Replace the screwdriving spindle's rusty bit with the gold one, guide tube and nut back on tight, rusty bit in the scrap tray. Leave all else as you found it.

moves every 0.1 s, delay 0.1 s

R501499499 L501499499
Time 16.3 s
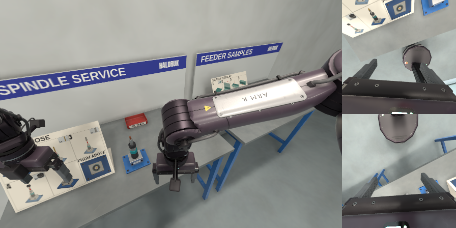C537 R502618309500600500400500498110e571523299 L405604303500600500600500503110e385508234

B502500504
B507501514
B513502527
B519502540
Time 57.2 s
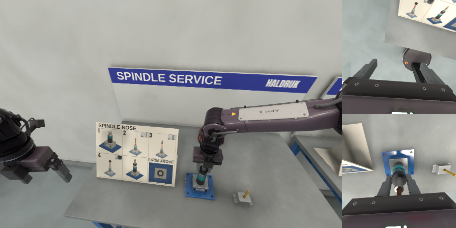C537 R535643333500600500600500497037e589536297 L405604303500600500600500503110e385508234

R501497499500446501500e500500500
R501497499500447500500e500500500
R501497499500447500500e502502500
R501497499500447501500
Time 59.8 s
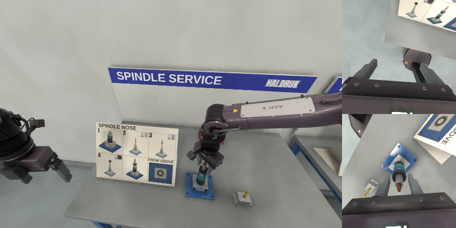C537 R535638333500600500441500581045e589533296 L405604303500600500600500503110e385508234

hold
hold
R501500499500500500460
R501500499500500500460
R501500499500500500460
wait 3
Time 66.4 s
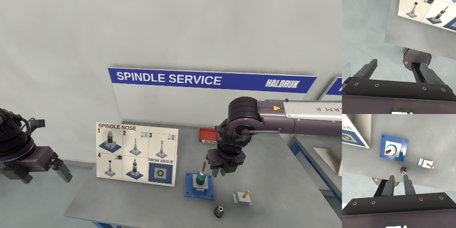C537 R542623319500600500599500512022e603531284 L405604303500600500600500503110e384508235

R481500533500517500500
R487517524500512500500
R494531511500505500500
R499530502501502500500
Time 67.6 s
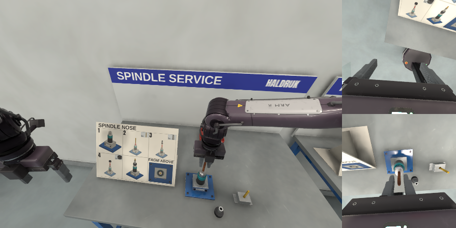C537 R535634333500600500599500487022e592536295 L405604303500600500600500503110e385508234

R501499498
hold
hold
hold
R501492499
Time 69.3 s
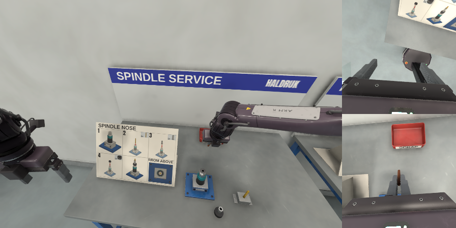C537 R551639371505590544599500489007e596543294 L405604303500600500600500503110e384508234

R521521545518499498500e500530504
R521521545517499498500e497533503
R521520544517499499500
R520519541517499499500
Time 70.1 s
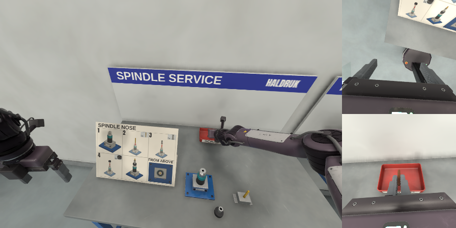C537 R568656408506560580600500492007e592568297 L405603303500600500600500503110e385508233

R501500500502500500500
hold
R500499499
R500500500
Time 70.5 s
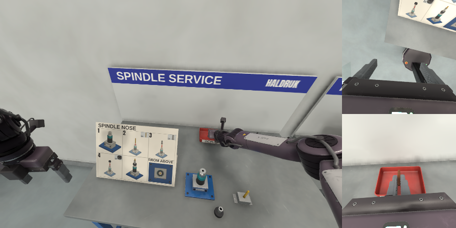C537 R569657410507557582600500492007e591570298 L405604303500600500600500503110e384508234

R501505501
R501511502
R501518504
R502521505
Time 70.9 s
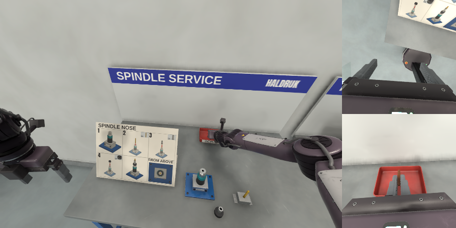C537 R569660411507557582600500492007e589572298 L405604303500600500600500503110e384508234

R501518504
R501512502500500500515
R501505499
hold
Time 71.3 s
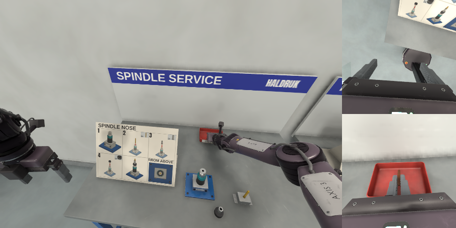C537 R570668413507558581600500492007e583580299 L405604303500600500600500503110e385508234

hold
hold
hold
hold
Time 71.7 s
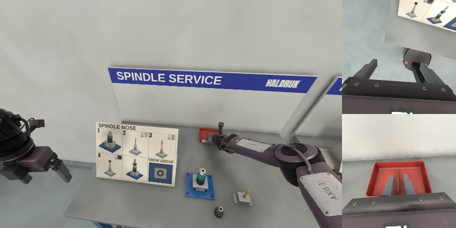C537 R570669413507558582600500492022e583580299 L405604303500600500600500503110e384508234

R500499499
hold
R500495496
R500488492
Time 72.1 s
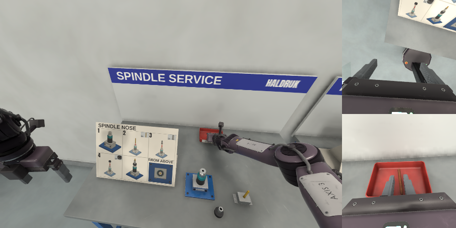C537 R570669413507558581600500492022e582580299 L405604303500600500600500503110e385508234

R501479486
R500471478499500500500
R502469469496500501500
R505473460492501501500e531470484
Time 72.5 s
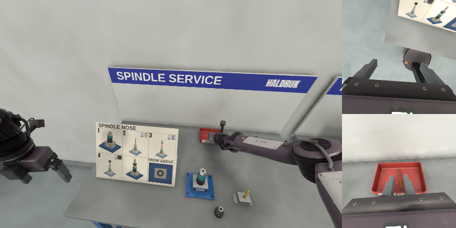C537 R569660407507558581600500492022e592572296 L405604303500600500600500503110e385508233

R507481454488501501500e528473482
R508490450485500502500e525480480
R509496448484500502500
R510496448483501502500
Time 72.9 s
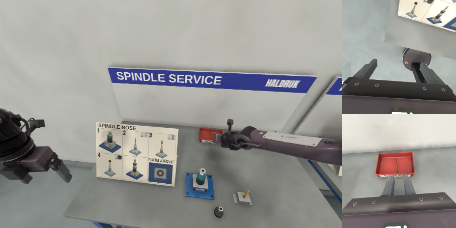C537 R572652388506571570600500491022e606560288 L405604303500600500600500503110e384508234

R510496447483501501500
R510496446483501501500
R510495446482501502500
R510495446482501502500e510491485
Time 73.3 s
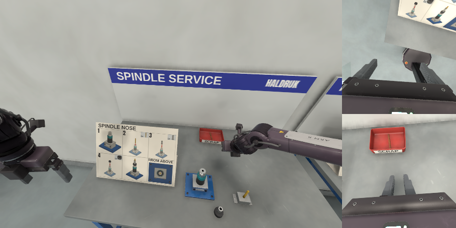C537 R575650365505586551599501490022e615555277 L405604303500600500600500503110e384508234

R510496446483501501500e509491484
R510495446483501501500
R510494446482501502500
R510494446482501502500
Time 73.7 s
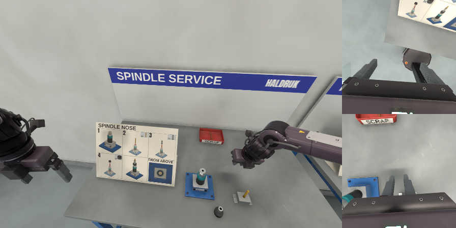C537 R579648341503596528599500489022e620552268 L405604303500600500600500503110e384508234

R509500449484501501500
R508507455486501501500
R506513469490501501500
R503515485495500500500
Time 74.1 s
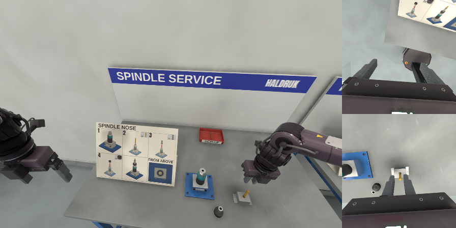C537 R583648320500600505599500487022e624554261 L405604303500600500600500503110e384508235

R501511495498500500500
hold
hold
hold
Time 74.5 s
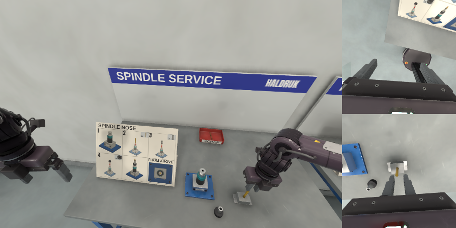C537 R584653316500600500599500487022e623555261 L405604303500600500600500503110e384508234

hold
hold
R499500499
hold
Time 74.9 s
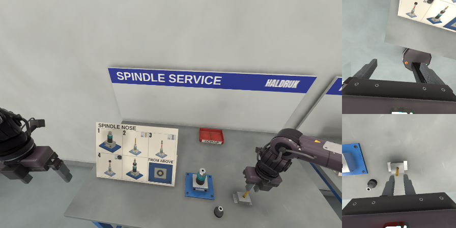C537 R584653316500600500599500487022e624555261 L405604303500600500600500503110e384508235

hold
R499499499
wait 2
R499503499
R497509499
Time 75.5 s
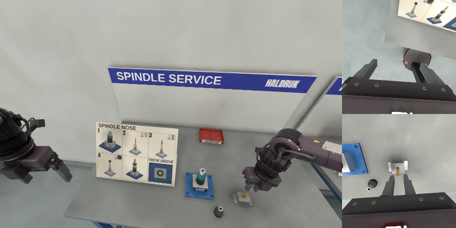C537 R583653316500600500599500487022e623555261 L405604303500600500600500503110e384508235

R497516499e494500512
R498522499
R499521499
R500516498
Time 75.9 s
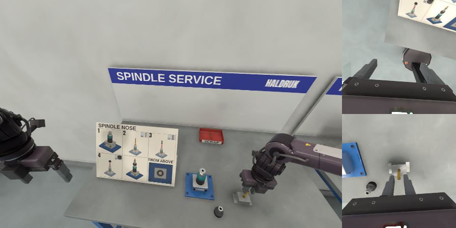C537 R582660317500600500599500487022e622555265 L405604303500600500600500503110e384508235

R500509499
hold
hold
R500499499500500500478
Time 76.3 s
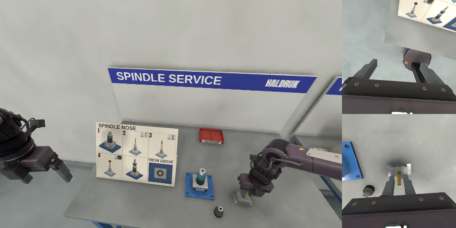C537 R582665316500600500599500487022e621557266 L405604303500600500600500503110e384508234

hold
hold
hold
hold
hold
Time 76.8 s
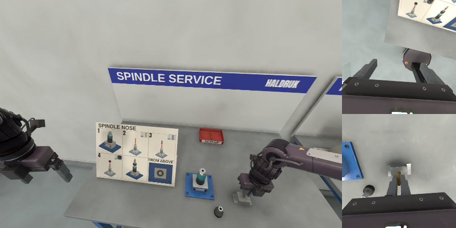C537 R582665316500600500599500487007e621557266 L405604303500600500600500503110e384508235

hold
hold
R500491499
R499481499
R497473500
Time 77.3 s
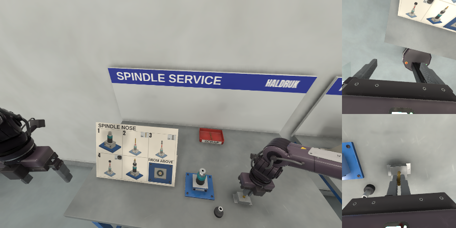C537 R582662316500600500599500487007e622556266 L405604303500600500600500503110e384508234

R492469501
R480467505
R469467510
R463466512
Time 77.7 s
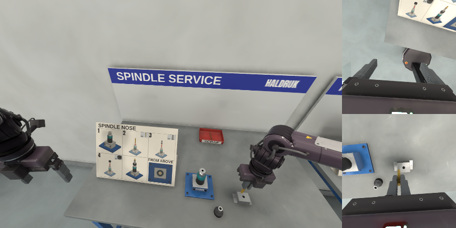C537 R576649319500600500599500487007e622553265 L405604303500600500600500503110e384508235

R461466512e481481529
R461466512e475471530
R461466512e472467528
R459471512e467467527
